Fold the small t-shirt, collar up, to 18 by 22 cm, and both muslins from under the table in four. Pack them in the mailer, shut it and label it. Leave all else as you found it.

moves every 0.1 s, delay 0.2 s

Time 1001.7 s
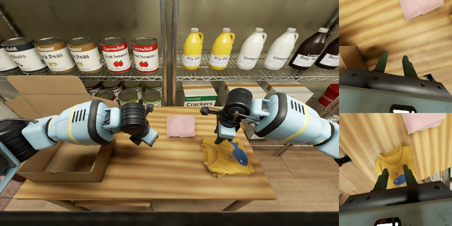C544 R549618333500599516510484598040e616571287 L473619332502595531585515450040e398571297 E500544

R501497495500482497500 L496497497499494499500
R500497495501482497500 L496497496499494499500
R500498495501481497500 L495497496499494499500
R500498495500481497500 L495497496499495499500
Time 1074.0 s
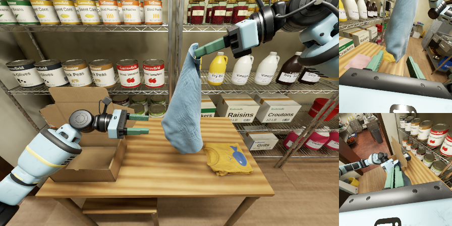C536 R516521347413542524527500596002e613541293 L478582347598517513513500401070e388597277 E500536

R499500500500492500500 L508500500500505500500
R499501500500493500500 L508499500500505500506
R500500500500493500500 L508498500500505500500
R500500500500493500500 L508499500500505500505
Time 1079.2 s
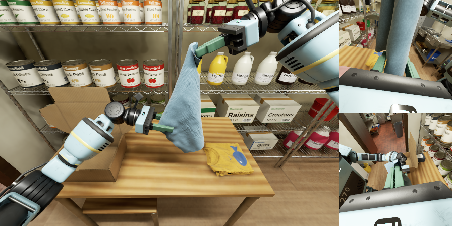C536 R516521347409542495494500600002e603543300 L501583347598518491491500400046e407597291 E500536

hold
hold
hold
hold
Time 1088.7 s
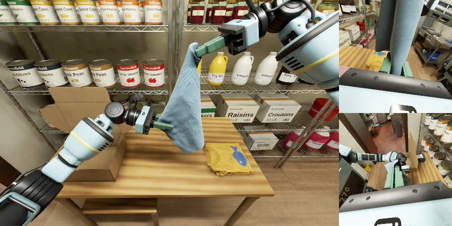C536 R516521347409542495494500600002e603543300 L501583347598518491491500400022e407597291 E500536

L500500500500500500494
L500500500500500500494
hold
hold
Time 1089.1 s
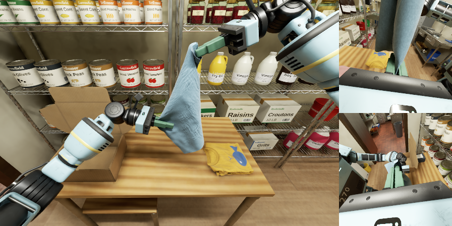C536 R516521347409542495494500600002e603543300 L501583347598518491491500400003e407597291 E500536

hold
hold
hold
hold
hold
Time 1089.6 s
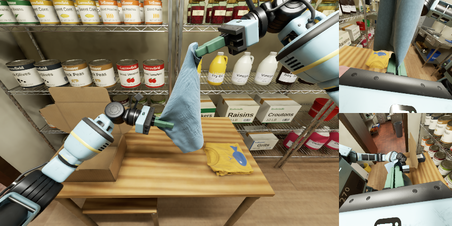C536 R516521347409542495494500600002e603543300 L501583347598518491491500400003e407597291 E500536

hold
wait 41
R501504500501500498500 L498502500501500501500
R503508500502501496500 L496505500502499504500e491495500
R505513499503502494500 L493508499503497507500
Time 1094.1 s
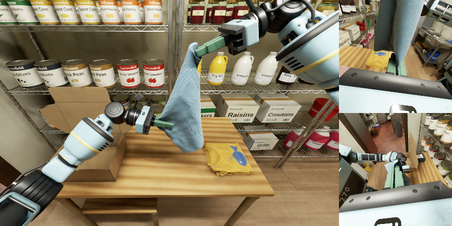C536 R516521348410542495494500600002e603543300 L501583347598518491491500400003e407597291 E500536

R506516499503502492500 L491509499504497508500
R507518498504501490500 L490509499504497509500
R507519499504501490500 L490510499504497509500
R507520499504502491500 L491511499504496509500
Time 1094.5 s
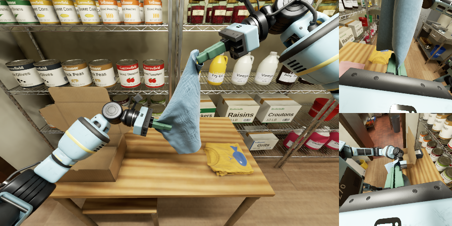C536 R518527347414551499497496600002e606542298 L498587347596528496494504400003e401594290 E500536

R507520499504502491500 L492511499504496509500
R507519499504502491500 L492510499504497509500
R507519499504502490500 L492510499504497509500
R507520499504502490500 L492510499504497509500
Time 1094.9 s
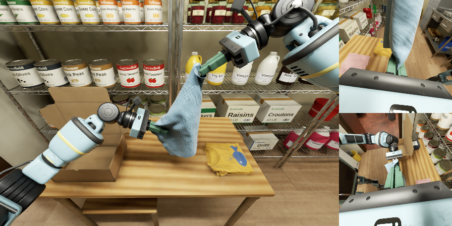C536 R521536346422563505498490599002e609542296 L495591346591541503499509400003e397591288 E500536

R507520498504502490500 L494510498504497509500
R507521499503502491500e507497494 L494510498504498508500
R508520499503502491500 L494510499503498508500
R508520499503502490500 L494510499503498508500
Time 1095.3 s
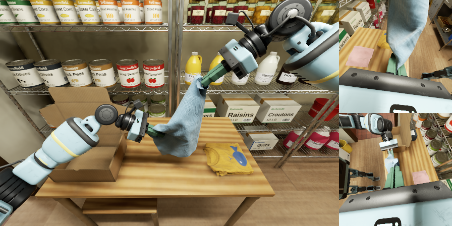C536 R524544346432573511499484599002e611542294 L492595345585552509502515401003e393589288 E500536

R507522498503503490500 L494511498503498508500
R507521499503503490500 L494510498503499508500
R508521499504502490500 L495509498503499508500
R508521499504502490500 L495510498503498508500
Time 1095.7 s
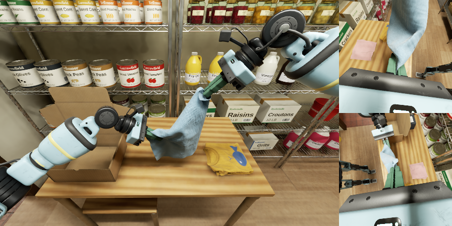C536 R527553345444581517500480598002e613541293 L489600345578561514502520402003e391587287 E500536

R508522498503502490500 L495510498504498508500
R507522498503502490500 L495510498504498508500
R507522498503502490500 L495510499503498508500
R508522498503503490500 L496510499503498508500
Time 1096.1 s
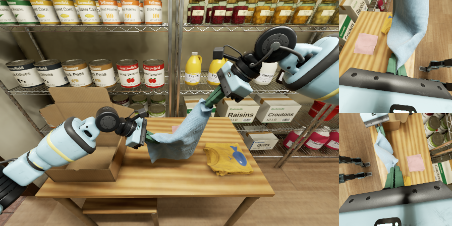C536 R531563345457587522500475597002e614542292 L487604344570569519502525403003e390586287 E500536

R508521498503503491500 L497509498503499507500
R506518499503502492500 L497508498503499506500
R504513499502501494500 L498506499502499505500
R502507499
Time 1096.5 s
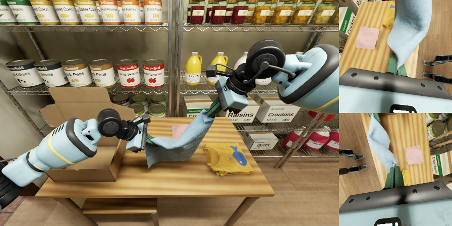C536 R534572344470591528499470596002e615543292 L485608343561575524501530404003e390585288 E500536

hold
hold
hold
hold
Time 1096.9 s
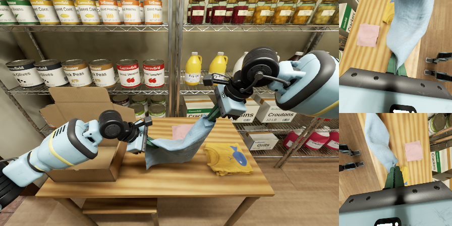C536 R535574344474592529499469595002e615543292 L485609343558577526501531405003e390585288 E500536

hold
hold
R501500500 L498498500500499502500
R503501500501500499500 L496495500500499504500
R505502500501501498500 L495491500500498505500
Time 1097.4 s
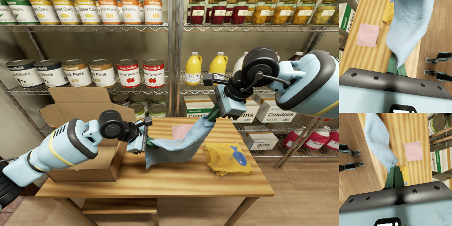C536 R535574344474592529499469595002e615543292 L485609343558577526501531405003e390584288 E500536

R507502500500501498500 L494490500500498507500
R507502500500501498500 L494489500500498508500
R507503500500501498500 L494488500500497508500
R507503500500501497500 L493488500500497508500
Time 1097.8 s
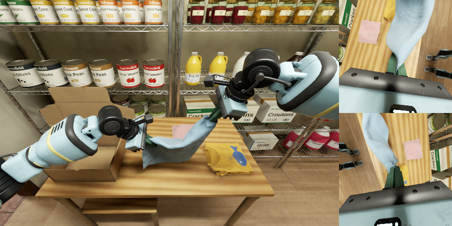C536 R537575344476592530499469595002e616543291 L482606343550582527501531405003e391580291 E500536

R507502500 L493488500500497508500e503484508
R507502500500500498500 L493488500500498508500
R507502500500500498500 L493489500500498508500
R506502500500501498500 L494491500500498507500
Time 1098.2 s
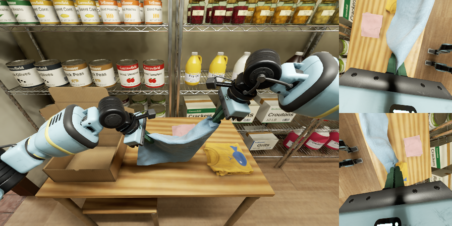C536 R540576344479593530499469595002e617543290 L479601343539587529501531405003e393574294 E500536

R504501500500501498500 L495493500500498505500
hold
hold
L500500500
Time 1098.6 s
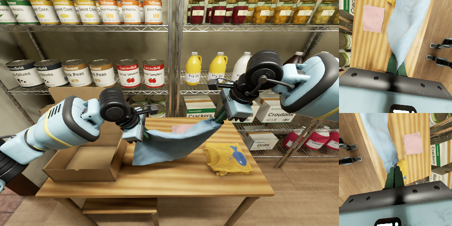C536 R542577344482594530499469595002e617543290 L477597343531590530501531405003e394571296 E500536

hold
hold
hold
hold
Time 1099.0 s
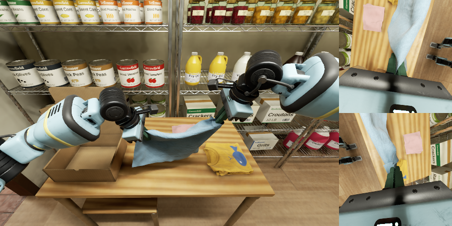C536 R542577344483594530499469595002e617543290 L477597343531590530501531405003e394571296 E500536

hold
hold
hold
hold
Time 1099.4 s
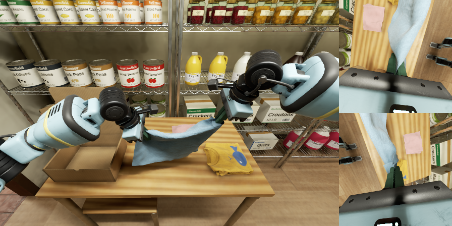C536 R542577344483594530499469595002e617543290 L477597343531590530501531405003e394571296 E500536

hold
hold
hold
hold
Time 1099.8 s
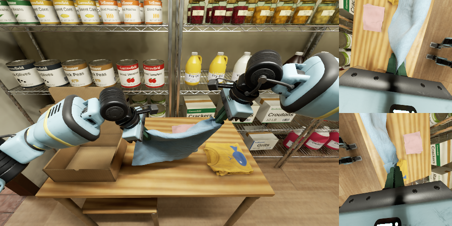C536 R542577344483594530499469595002e617543290 L477597343531590530501531405003e394571296 E500536

hold
hold
hold
hold
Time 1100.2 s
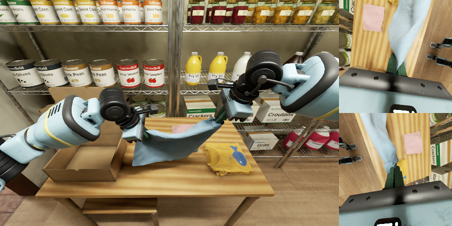C536 R542577344483594530499469595002e617543290 L477597343531590530501531405003e394571296 E500536

hold
hold
hold
R501501495 L501501498
R502503489 L503502496
